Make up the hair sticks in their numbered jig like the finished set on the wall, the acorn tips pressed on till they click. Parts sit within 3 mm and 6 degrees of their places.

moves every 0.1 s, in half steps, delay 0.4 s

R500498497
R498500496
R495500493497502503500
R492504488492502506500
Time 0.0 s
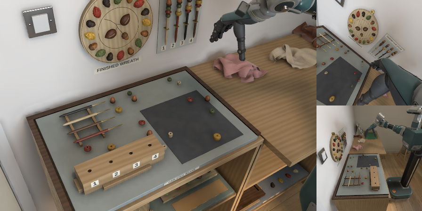C542 R555612443500600500444500583096t515488623i521606624m504606625r487607622l472604602e645591444

R489506482483504509500e506504500
R485508475477508514500e506504500
R477508469471510517500e507506501
R474508460463512520500e507508501
R471506455453516522500e507510501
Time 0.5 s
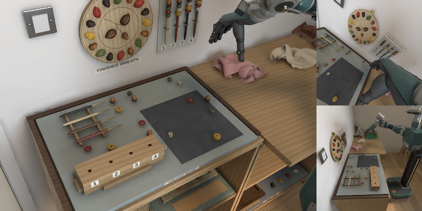C542 R553613441496600494445503584096t515488623i521606624m504606625r487607622l472604602e645592444

R469500451446520524500e507512501
R466494448439526526500e507514501
R465484446432530525500e510514501
R462476447422534524500e510514501
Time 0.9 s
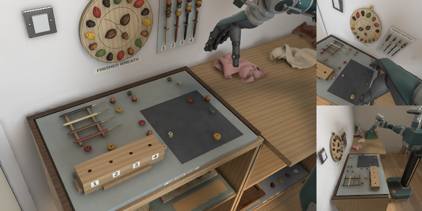C542 R548615433482594470452518586096t515488623i521606624m504606625r487607622l472604602e646593444

R462464449413538521500e510514501
R464454456405542519500e513518501
R464442468397546515500e513520501
R465434482389548510500e513520501
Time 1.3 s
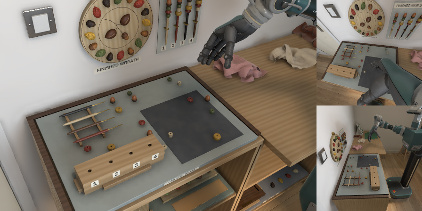C542 R540611421458566437463551578096t515488623i521606624m504606625r487607622l472604602e647595444

R469426499381548506500e513522501
R471426517375548500500e514518499
R475428537368546496500e514520499
R480432555362542494500e514522499
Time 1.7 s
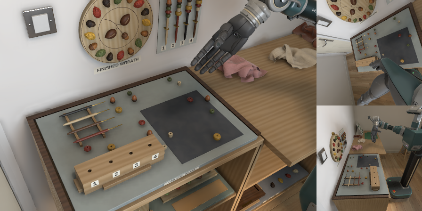C542 R532598414431509428475590535096t515488623i521606624m504606625r487607622l472604602e649598445

R485440573358540493500e514524499
R490454588355536490500e515520498
R496468599352532490500e515520498
R501484606351528492500e513522498
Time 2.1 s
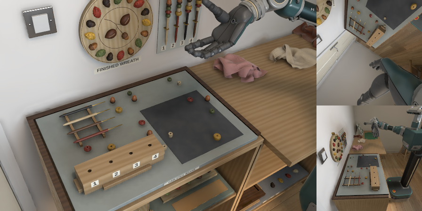C542 R526581423413461471476586456096t515488623i521606624m504606625r487607622l472604602e652601445

R505500607351526494500
R508518602353526499500
R510530590356528501500
R512544579361528504500
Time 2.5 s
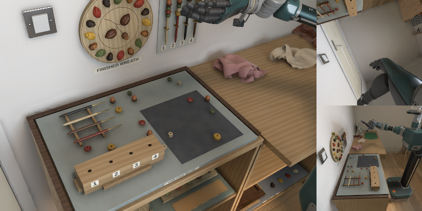C542 R524574446410471533463511408096t515488623i521606624m504606625r487607622l472604602e655605444

R516558569367530506500e508514500
R518570560373530506500
R522576550380532507500
R526582537388534507500e507510498
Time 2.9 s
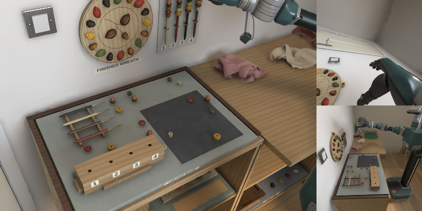C542 R527582467419521554448431450096t515488623i521606624m504606625r487607622l472604602e657607444

R530586527395536505500e507504498
R532582518404536505500e507500498
R532578510414536503500e507502498
R530572503425536502500e507504498
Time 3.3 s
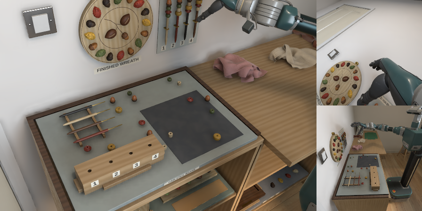C542 R531599478427559535450419531096t515488623i521606624m504606625r487607622l472604602e659610443

R530566497435534500500e507504498
R528560493442530499500e507506498
R525552490450526498500e507504498
R522542490462522498500
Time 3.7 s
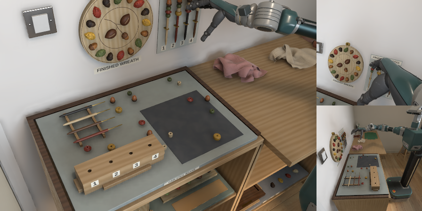C542 R538616480431572511467456583096t515488623i521606624m504606625r487607622l472604602e660610443

R518532489470518497500
R514522491479514497500
R508514494487508496500
R504506496496504499500
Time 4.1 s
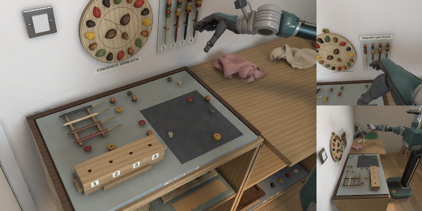C542 R544627478432574497484489598096t515488623i521606624m504606625r487607622l472604602e661611443

hold
R498498496500500500500
hold
hold
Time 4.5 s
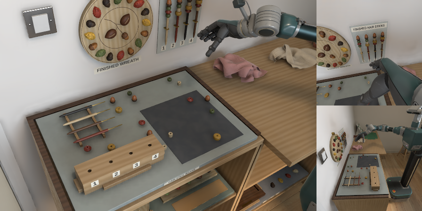C542 R546631477433574494491500600096t515488623i521606624m504606625r487607622l472604602e661612443

R500498497 B500501505
B501505518
B501510535
B502514551
